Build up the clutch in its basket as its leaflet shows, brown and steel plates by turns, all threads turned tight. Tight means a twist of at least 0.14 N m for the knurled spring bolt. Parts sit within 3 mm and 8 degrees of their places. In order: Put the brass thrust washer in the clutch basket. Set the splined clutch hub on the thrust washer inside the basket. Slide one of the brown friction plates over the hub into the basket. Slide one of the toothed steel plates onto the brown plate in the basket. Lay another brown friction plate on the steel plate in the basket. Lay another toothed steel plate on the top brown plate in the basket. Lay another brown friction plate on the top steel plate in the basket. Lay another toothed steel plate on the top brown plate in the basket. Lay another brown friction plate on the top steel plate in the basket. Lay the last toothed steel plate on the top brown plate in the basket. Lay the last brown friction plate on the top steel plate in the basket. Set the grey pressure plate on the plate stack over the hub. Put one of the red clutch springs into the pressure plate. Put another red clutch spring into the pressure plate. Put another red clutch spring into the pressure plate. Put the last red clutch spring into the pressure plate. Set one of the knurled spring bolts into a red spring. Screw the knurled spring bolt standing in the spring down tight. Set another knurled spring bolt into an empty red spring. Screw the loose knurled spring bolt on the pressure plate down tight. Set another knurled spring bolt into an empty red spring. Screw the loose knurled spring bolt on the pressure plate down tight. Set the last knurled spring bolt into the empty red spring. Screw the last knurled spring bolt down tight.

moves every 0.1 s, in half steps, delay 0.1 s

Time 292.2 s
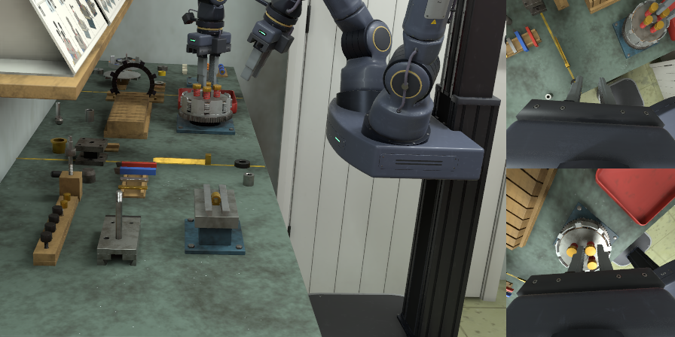C519 R481605700500600500559500581024e538512741 L507584634462591518542499591030e601500623

R501500502500382500500
R501500502500384500500
R503498500500384500500e479514532
R501498502500384500500
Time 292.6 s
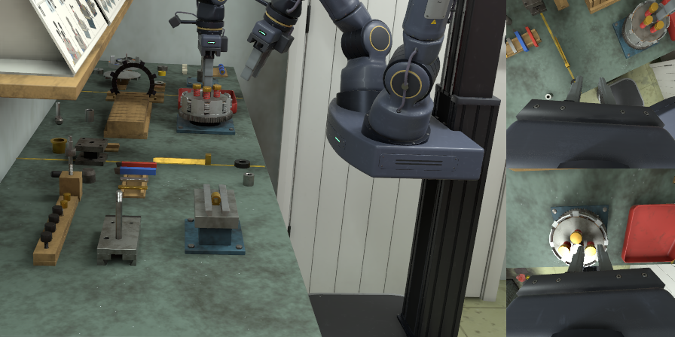C519 R481605700500600500475500597024e535514747 L507584634462591518542499591030e601500623

R502500503500382500500
R503500500500384500500
R503500500500384500500
R501498502500380500500
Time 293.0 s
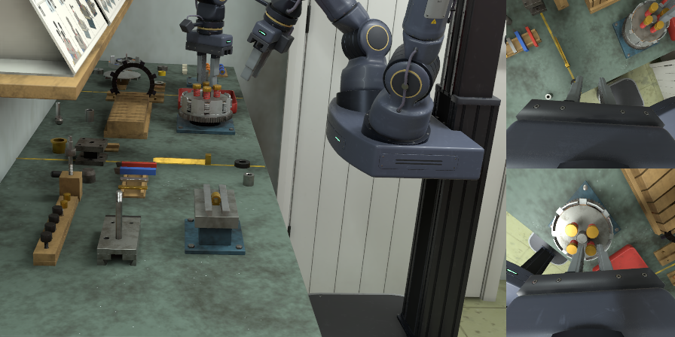C519 R482605699500600500410500543024e531517753 L507584634462591518542499591030e601499623

R501498502500384500500
R501498502500386500500
R503500500500384500500
R503500500500384500500
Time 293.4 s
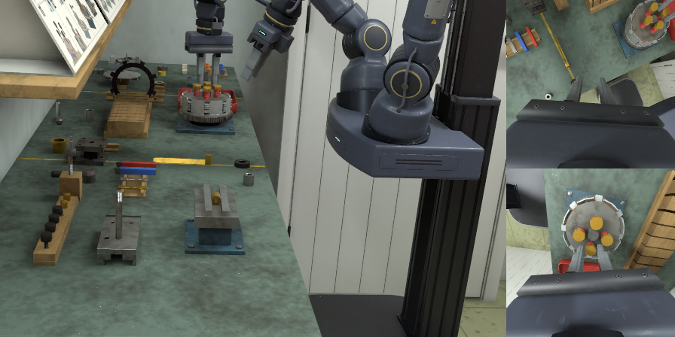C519 R481605700500600500409500458024e527521758 L507584634462591518542499591030e601500623

R501498502500384500500
R501498502498382501500e480526523
R503500500500382500500
R501500502500382500500
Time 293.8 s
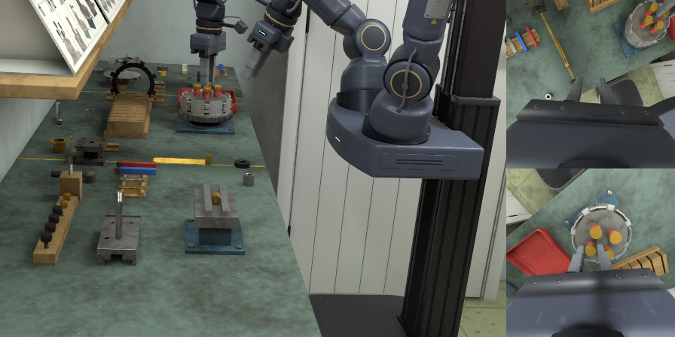C519 R482605700500600500474500403024e524525762 L507584634462591518542499591030e601499623

R501498502500382500500
R501498502500394500500
R503498500500422500500
R503500500500452500500
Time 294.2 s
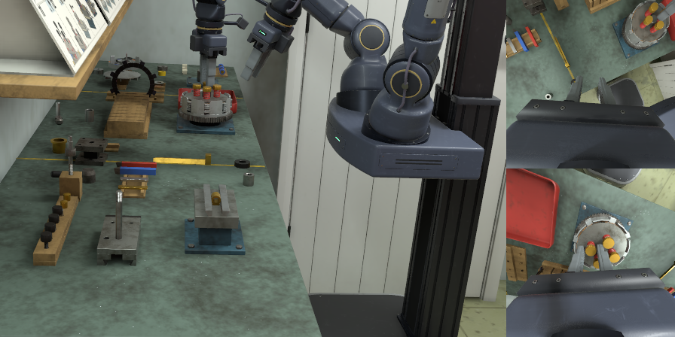C519 R481605700500600500553500415024e521530765 L507584634462591518542499591030e601499623

R503500500500478500500
hold
R501498502
hold
R501498502500500500476
hold
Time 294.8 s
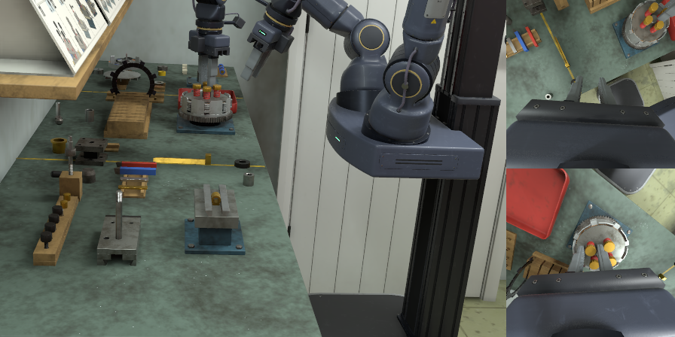C519 R481605700500600500565500424024e520531766 L507584634462591518542499591030e601499623

hold
hold
hold
hold
R503498500500522500500
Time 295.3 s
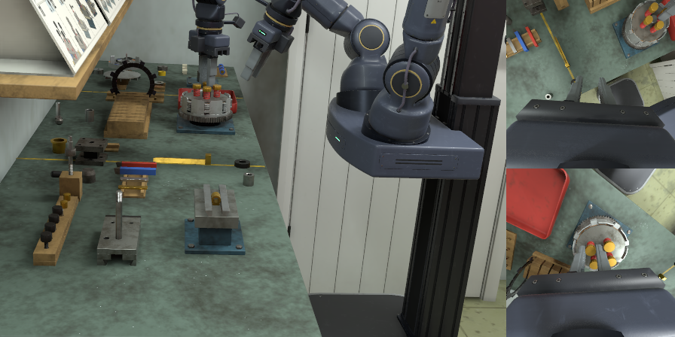C519 R481605700500600500565500424020e520531766 L507584634462591518542499591030e601499623

R502498503498568501500
R502498503498604501500e511484491
R502498503500618500500
R502498503500620500500
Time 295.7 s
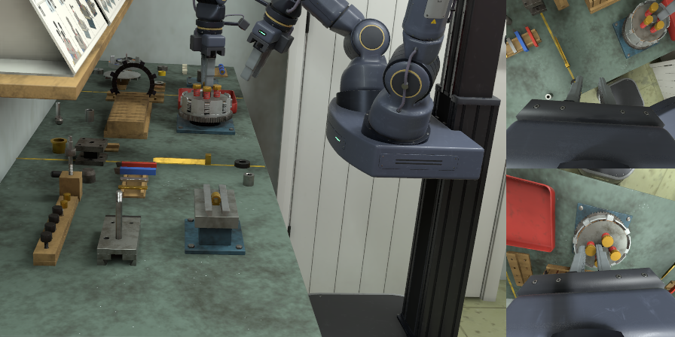C519 R481605700500600500527500404020e521529765 L507584634462591518542499591030e601500623

R502498503500620500500
R502498503500618500500
R501498502500620500500
R501498502500618500500
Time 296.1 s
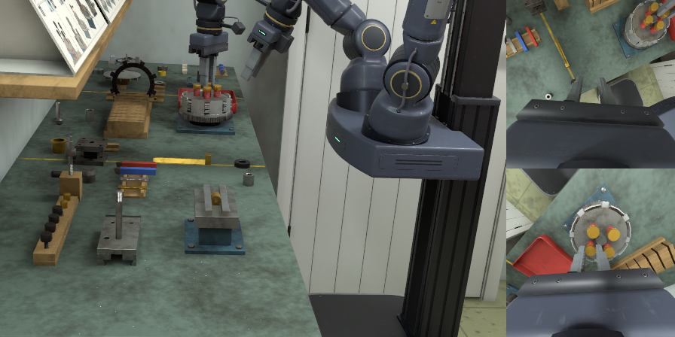C519 R481605700500600500441499419020e525524761 L507584634462591518542499591030e601500623

R502498503500618500500
R502498503500620500500
R502498503500618500500e511486481
R502498503502620499500
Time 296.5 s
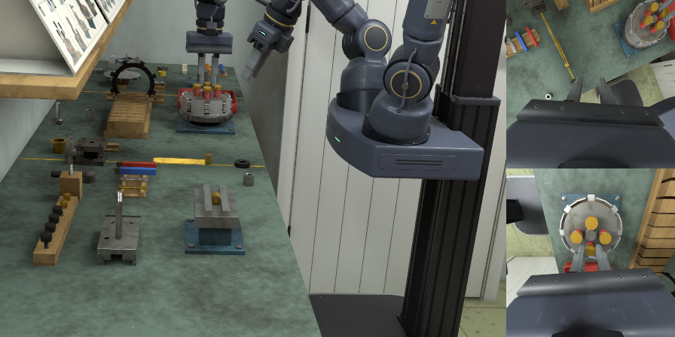C519 R481605700500600500400500493020e529519756 L507584634462591518542499591030e601500623

R502498503502620499500
R502498503500618500500
R502498503500618500500
R502498503502618499500
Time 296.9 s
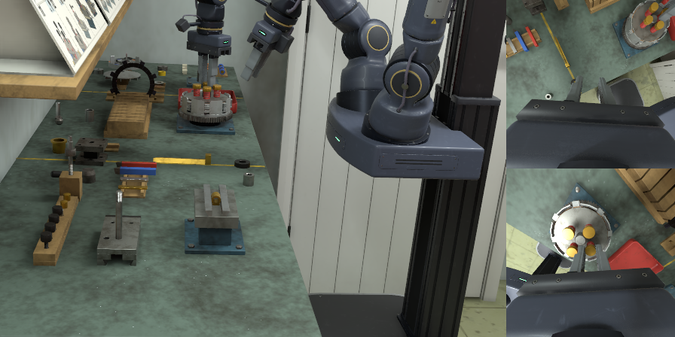C519 R481605700500600500432500574020e532516752 L507584634462591518542499591030e601499623

R502498503502618499500
R502498503500620500500
R502498503501616502500
R502498503503620500500
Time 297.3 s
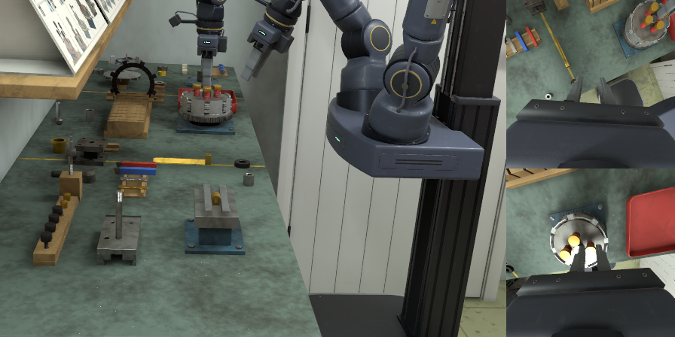C519 R481605700500600500514500599020e535513746 L507584634462591518542499591030e601499623

R502498503500618500500
R502498503500618500500e511496476
R502498503500618500500
R502498503500618500500
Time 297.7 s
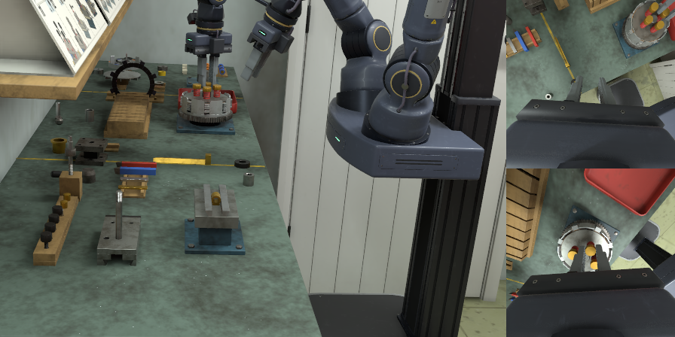C519 R481605700500600500585500552020e539511740 L507584634462591518542499591030e601500623

R502498503502620499500
R502498503502618499500
R502500503502618499500
R502500503500608500500
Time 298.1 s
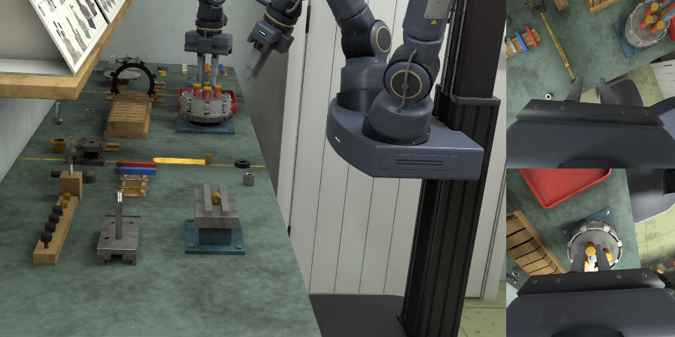C519 R481605700500600500594499467020e542511733 L507584634462591518542499591030e601500623

R502500503501580502500
R502498503501552502500e513504469
R501498502500524500500
hold
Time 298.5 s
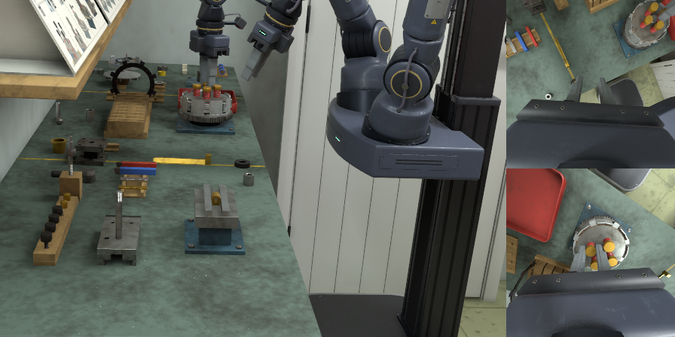C519 R482605700500600500558500418020e546511727 L507584634462591518542499591030e601500623

hold
R501498502500500500510
R501498502500500500505
hold
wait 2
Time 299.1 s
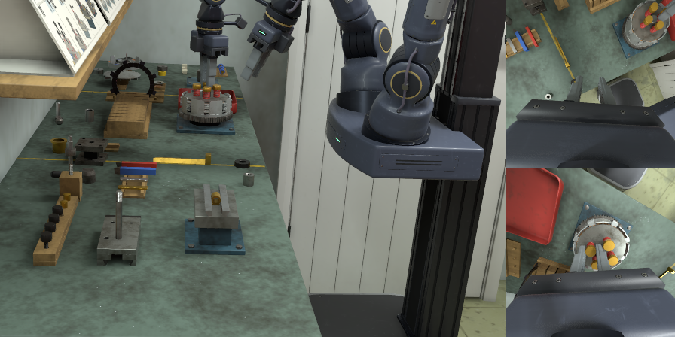C519 R482605700500600500555500417020e546511726 L507584634462591518542499591030e601500623

hold
R503500500500496500500
R503500500500466500500
R501500502500430500500
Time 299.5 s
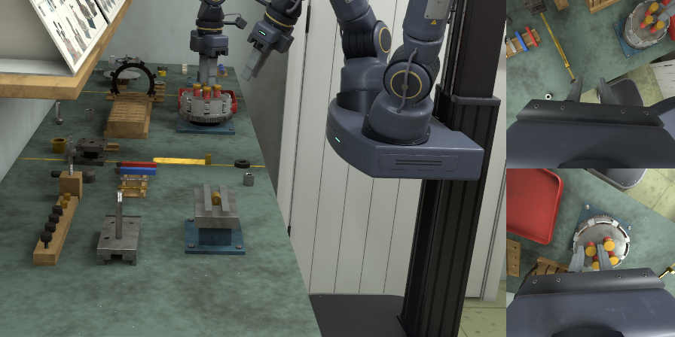C519 R481605700500600500556500417025e546511726 L507584634462591518542499591030e601500623

R501498504500412500500
R502498503500410500500
R501498502500428500500
R501498502500448500500
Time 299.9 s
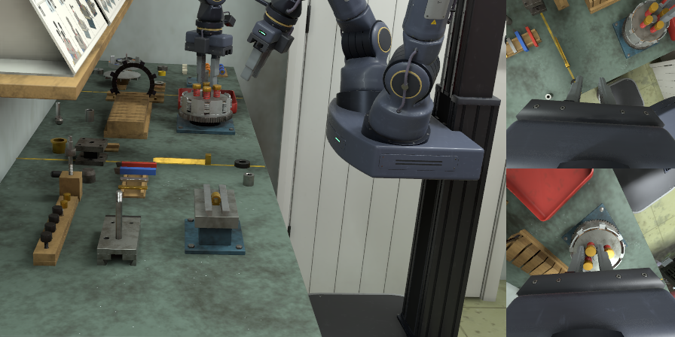C519 R481605700500600501592500462025e544511731 L507584634462591518542499591030e601500623

R503498500499472498500
hold
R501500502498500501500
hold
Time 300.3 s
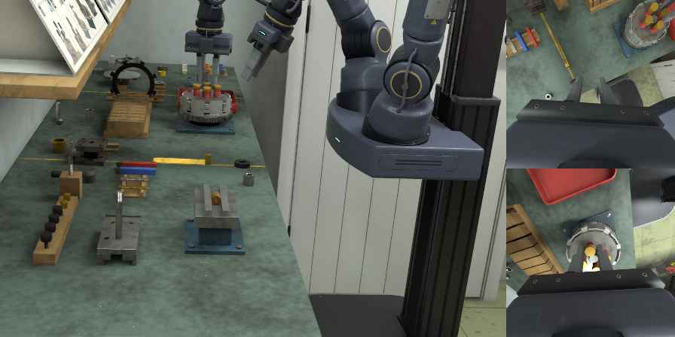C519 R482605700501600500599499486025e543511733 L507584634462591518542499591030e601500623

hold
R501498502500500500476
hold
hold
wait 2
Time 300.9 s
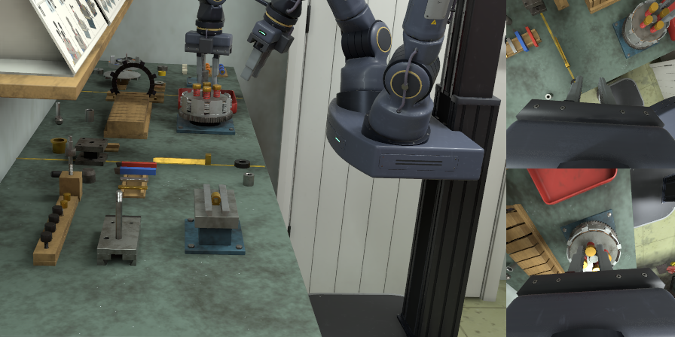C519 R481605700500600500599500486021e543511733 L507584634462591518542499591030e601500623

hold
R503498500500502500500
R503498500500520500500
R503498500500542500500
R501496502500552500500
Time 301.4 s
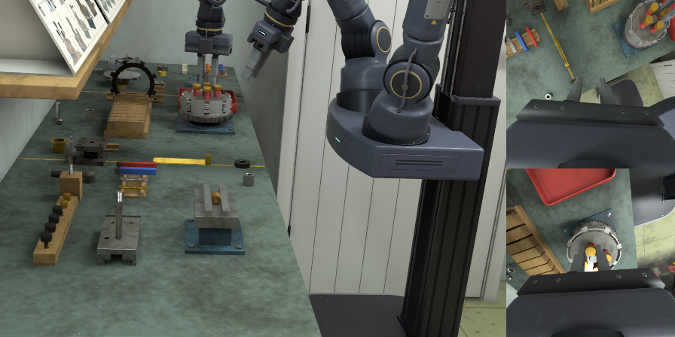C519 R481605700500600500598500480020e543511732 L507584634462591518542499591030e601500623

R501496502500552500500
R501496502500552500500
R501496502500554500500
R501496502500554500500
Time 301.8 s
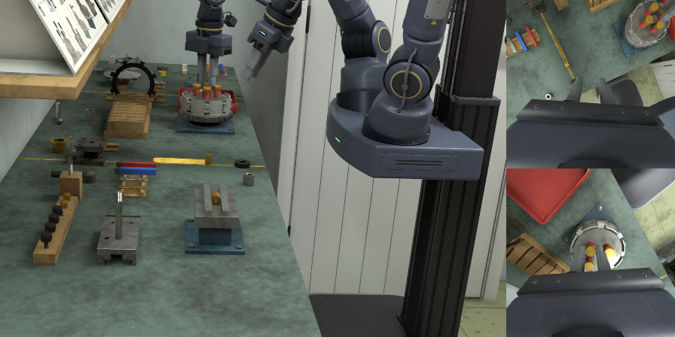C519 R481605700500600500584500445020e545511729 L507584634462591518542499591030e601500623

R501498502500550500500
R501498502500540500500e510504471
R502498503500530500500e514504466
R501498502500518500500
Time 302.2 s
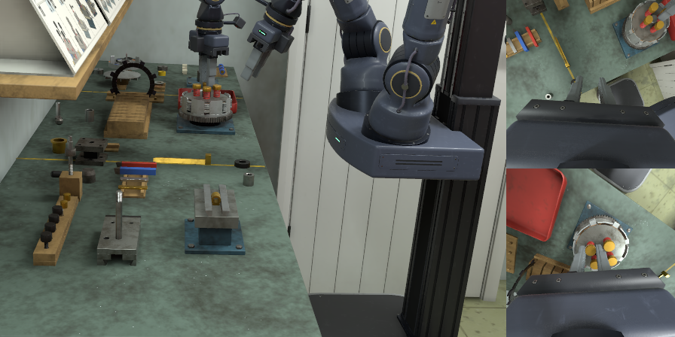C519 R481605700501600500559499419020e547511724 L507584634462591518542499591030e601500623

hold
R501498502
hold
R501498502500500500510
R501498502500500500506
hold
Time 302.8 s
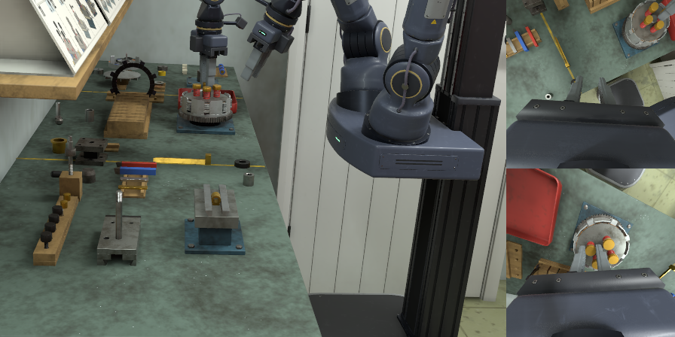C519 R481605700501600500553500415019e548511722 L507584634462591518542499591030e601500623

hold
R504496502
R504480502500498500500e511496494
R503462507501492502500e519492492
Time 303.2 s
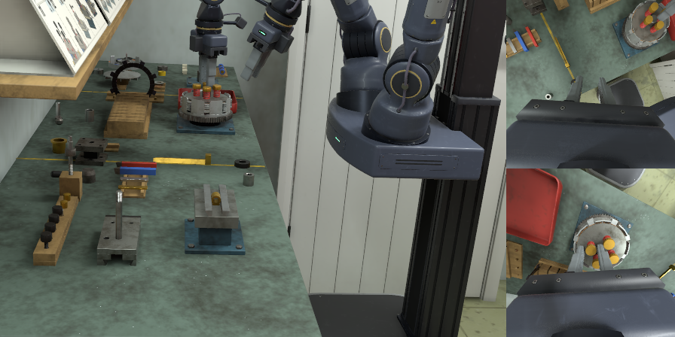C519 R481605700501600500553500415025e548511722 L507584634462591518542499591030e601500623

R506464521504468505500e522486505
R509474537509444508500
R511482545512432508500
R511486545515428509500
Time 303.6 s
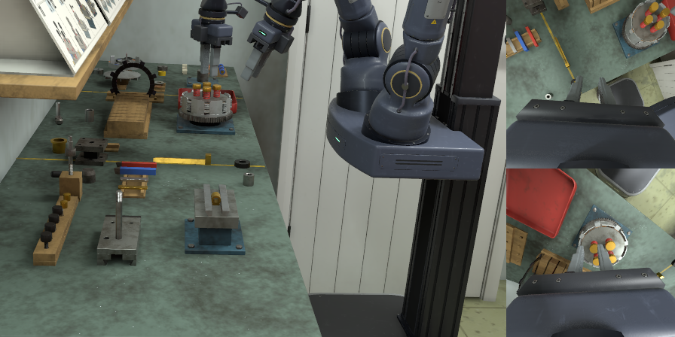C519 R482598704497600503570504429025e553508723 L507584634462591518542499591030e601500623

R511488545515426509500
R511488545515428509500e521476555
R512486550513426510500
R510486548512430508500
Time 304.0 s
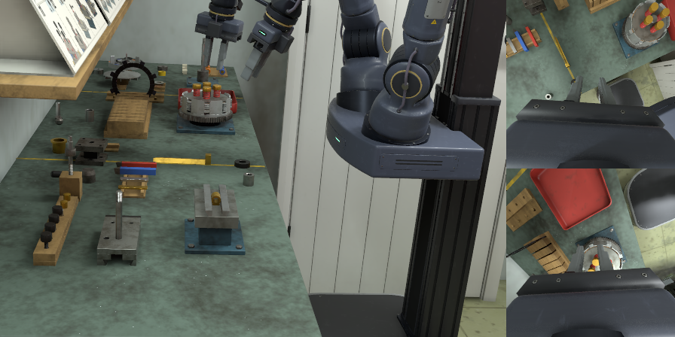C519 R484596713487599510596515477025e557503733 L507584634462591518542499591030e601500623

R512486547515428509500
R512488547515428509500
R512488547513428510500
R513486548513426510500
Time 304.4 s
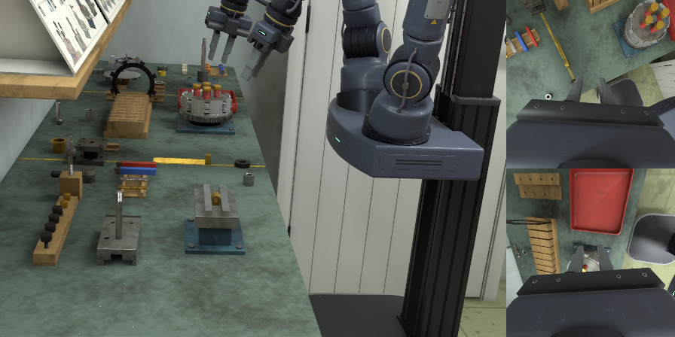C519 R486593723475596509593521531025e563499747 L507584634462591518542499591030e601500623

R513486546513428507500
R513486546513428507500
R512486544515428509500
R513486546515428509500
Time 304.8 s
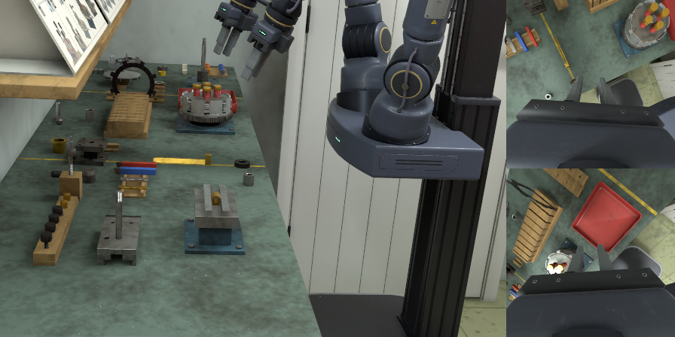C519 R489590733465594501560521577025e570497763 L507584634462591518542499591030e601500623

R516486546515428509500
R517486543512428508500
R515486544513428510500
R516488546515428509500
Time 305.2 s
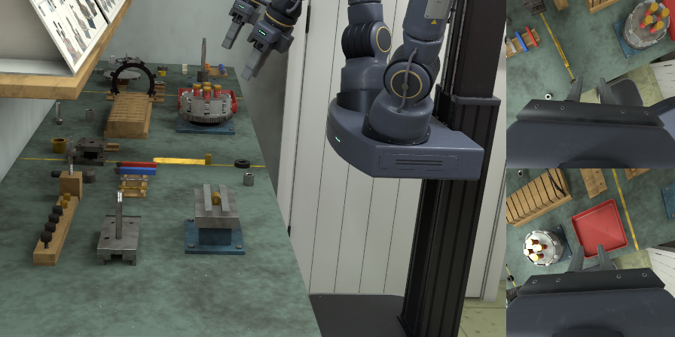C519 R491588743461592490511515598025e579499776 L507584634462591518542499591030e601500623

R519486546515426509500
R518486545513430507500
R513490536511444507500
R510494525508462507500
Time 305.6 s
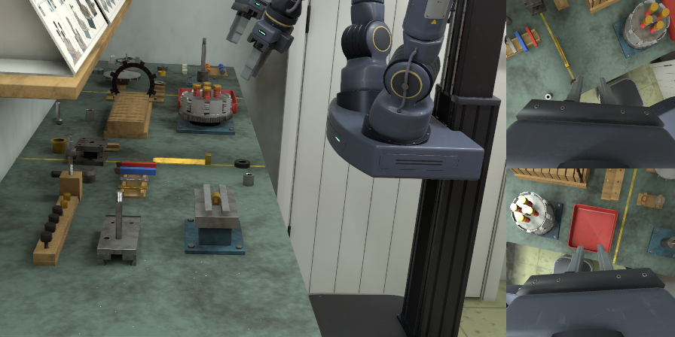C519 R495585753463591479459505591025e586500782 L507584634462591518542499591030e601500623

R507496512505480503500
R504496505503492500500
hold
hold
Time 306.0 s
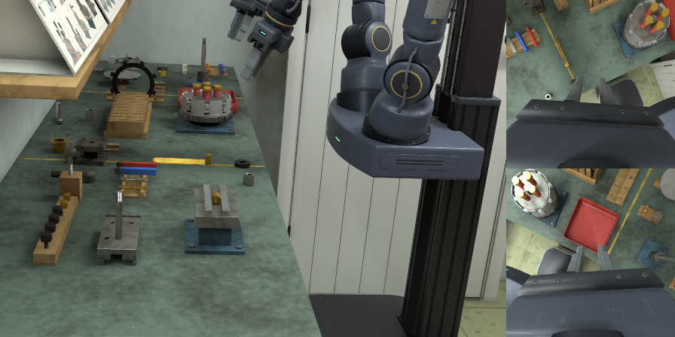C519 R496584756465590475443500582025e587500782 L507584634462591518542500591030e601500623

hold
hold
hold
hold
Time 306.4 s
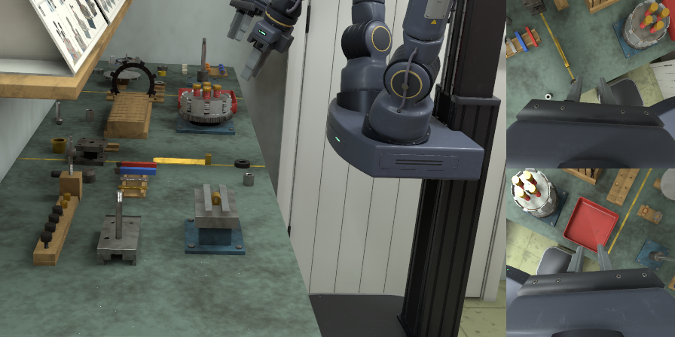C519 R496584756465591476443500582025e587500782 L507584634462591518542500591030e601500623

hold
hold
hold
hold
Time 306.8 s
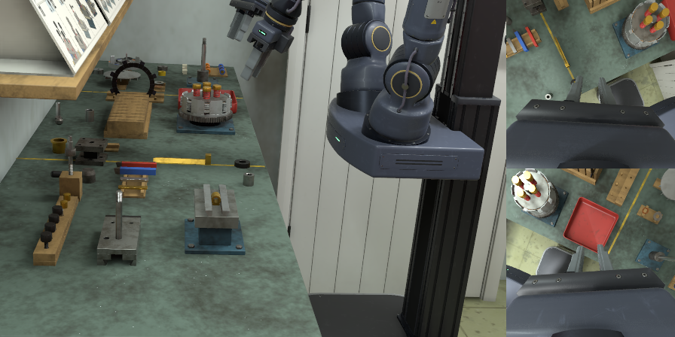C519 R496584756465591476443500582025e587500782 L507584634462591518542500591030e601500623

done
